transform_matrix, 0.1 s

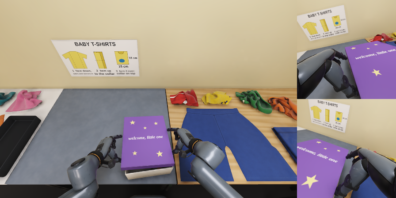R 397 -120 171, 8 42 -91, 99 2 10, 67, tips 18 -9 122, 29 105 124, 6 44 75, -13 41 67. L 359 145 170, 15 -41 -90, -98 -21 -7, 66, tips 18 9 122, 29 -105 124, 6 -43 75, -13 -40 67. Base. Head 0 49. Camera 129 0 798, 66 0 -75, 0 -100 0
right matrix: -0.060 0.995 0.080 0.397 0.908 0.021 0.417 -0.120 0.414 0.098 -0.905 0.171; gripper: 0.067; thumb: 0.018 -0.009 0.122; index: 0.029 0.105 0.124; middle: 0.006 0.044 0.075; ring: -0.013 0.041 0.067
left matrix: 0.157 -0.976 0.154 0.359 -0.887 -0.208 -0.411 0.145 0.433 -0.072 -0.898 0.170; gripper: 0.066; thumb: 0.018 0.009 0.122; index: 0.029 -0.105 0.124; middle: 0.006 -0.043 0.075; ring: -0.013 -0.040 0.067
base: 0.000 0.000 0.000
head: 0.002 0.850

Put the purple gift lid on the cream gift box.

right matrix: -0.057 0.995 0.080 0.396 0.905 0.018 0.425 -0.118 0.421 0.096 -0.902 0.170; thumb: 0.026 -0.009 0.122
left matrix: 0.178 -0.970 0.163 0.356 -0.883 -0.231 -0.408 0.142 0.434 -0.071 -0.898 0.167; gripper: 0.067; thumb: 0.025 0.009 0.122; index: 0.029 -0.105 0.123
head: 0.000 0.850
